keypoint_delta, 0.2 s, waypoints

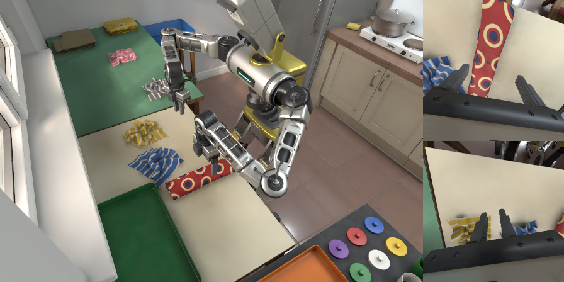R -144 786 959, 0 100 0, 76 -1 -64, 24. L -16 796 659, 0 100 0, 53 0 -85, 96. Base. Camera 919, 0 72 70, 100 0 0

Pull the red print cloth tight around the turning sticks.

R500500500 L500500500 B507500496
